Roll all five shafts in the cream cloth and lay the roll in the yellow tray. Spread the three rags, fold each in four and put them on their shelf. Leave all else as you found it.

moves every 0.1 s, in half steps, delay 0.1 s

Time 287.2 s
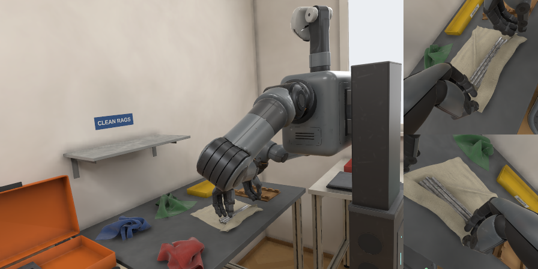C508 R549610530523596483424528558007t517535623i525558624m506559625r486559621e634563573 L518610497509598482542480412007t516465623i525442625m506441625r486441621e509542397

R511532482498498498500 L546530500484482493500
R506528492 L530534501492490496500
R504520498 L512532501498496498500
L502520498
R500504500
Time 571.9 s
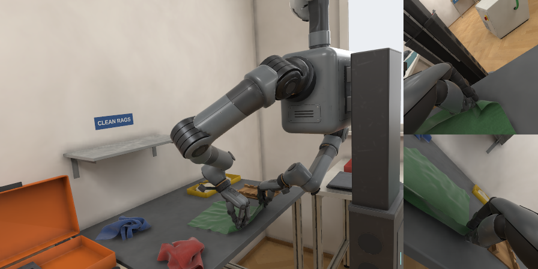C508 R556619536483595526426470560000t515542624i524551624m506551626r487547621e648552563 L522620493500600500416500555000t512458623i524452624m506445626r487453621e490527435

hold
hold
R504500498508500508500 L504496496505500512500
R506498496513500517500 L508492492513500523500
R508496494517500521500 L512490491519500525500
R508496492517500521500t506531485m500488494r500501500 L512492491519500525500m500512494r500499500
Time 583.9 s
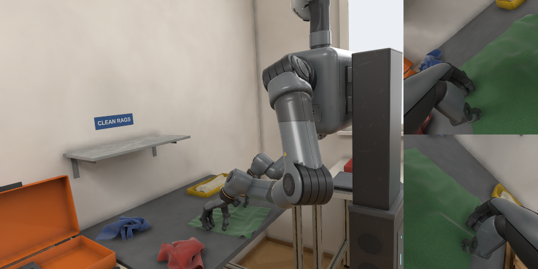C508 R533622547499600500414499552025t517528622i526570624m506570624r486567621e632547573 L504623500499600500586501448035t516479624i526427624m506427624r485427621e555555404

Rm500499501r500498500 L500510500t503501500
Rt500497501
L500508500500500498500
Rr500499500 L500508500498500496500
R504510500
Rt500499500i500499500m500499500 Lt500498501i500501501m500502501r500503500
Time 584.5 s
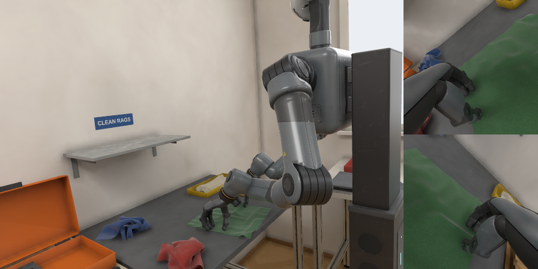C508 R533622547499600500414499552025t517528623i526569624m506569624r486565621e632547573 L504623500500600500586499448036t518480623i526428624m506428624r485427621e555555405

Rt501509498i500494499m500496499r500499500 Lt499495501i500503501m500504501r500505500
Rt502519494i499488497m500493498 L502510498t499495500i500504500
Rt503526491i499485496m500492498 Lt499493499i499506500m500505500r500505500
Ri499488496m500493498r500498500 L500510498t500493499i499506500m500505500r500505500
R500506500t501513494i499491497m500494499r500497500 Li500505500m500505500r500505500
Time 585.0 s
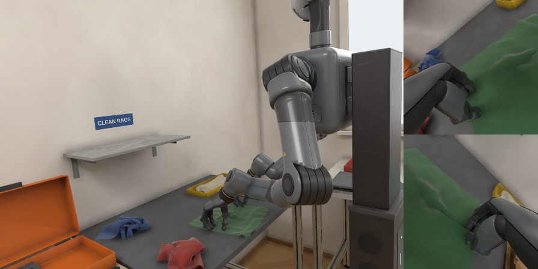C508 R533622547499600500414499552000t519544618i525559622m506562622r486563621e632547573 L504623500500600500586500448025t516475624i525433625m506433624r486433621e555555405

R500508500t501513494i499490497r500496500 Lt500496500i499506500m500505500r500505500
R502510500t501514494i499489497m500494499 Lt500496500i499505500m500505500r500505500
R502510500m500494499r500497500 Lt500496500i499505500m500505500r500505500
Rt501515493i499488496m500493498 Lt500496500i499506500m500505500r500505500
Rt502516493i499487496r500498500 Lt500496500i499505500m500505500r500505500
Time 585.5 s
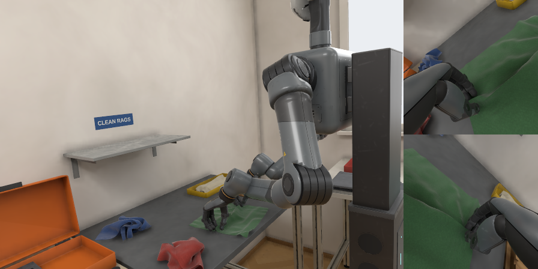C508 R533622547499600500414499552000t519544619i525559623m506560623r486559621e632547573 L504623500500600500586500448011t517468624i525441625m506441624r486441621e555555405

R502510500m500493498 Lt500495500i499506500m500505500r500505500
Rr500498500 Lt500495500i499506500m500505500r500505500
Rt502518492i499486495m500493498 Lt500495500i499506499m500505500r500505500
Rr500498500 L500512496t500494500i499506499m500505500r500505500
R502510500m500492497 Lt500497499i500504499m500503500r500504500
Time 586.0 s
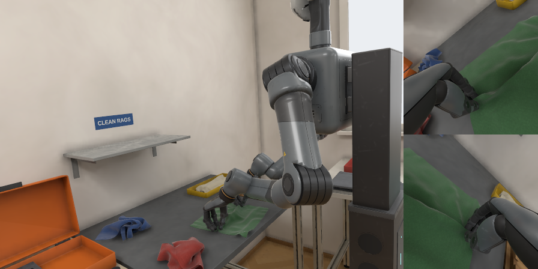C508 R533622547499600500414499552000t519544620i525559624m506558624r487556621e632547573 L504623500500600500586500448000t517464625i524448625m506448625r487450621e555555405

Rt502519491i499485494 L500510496t501485495i499510497m500504498
Rr500499500 Lt503473489i499517493m500508496
Lt505465484i498521490m500510494
Lm500510495
hold
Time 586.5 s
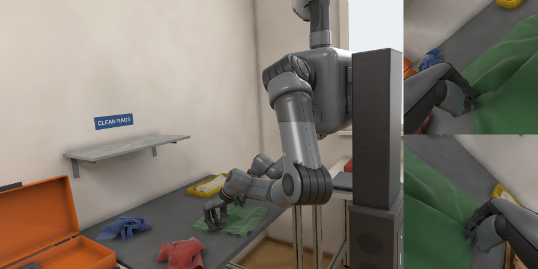C508 R533622547499600500414499552000t519544620i525559624m506558624r487554621e632547573 L504623500500600500586500448000t517463624i524449625m506450624r487452621e555555405

hold
hold
L498510498
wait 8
R500498500 L498498498
R500484502 L500484498
R496466502500498498500t502519491m500493497 L500466500500498500500
R498454502i499484494r500499500 L502454500
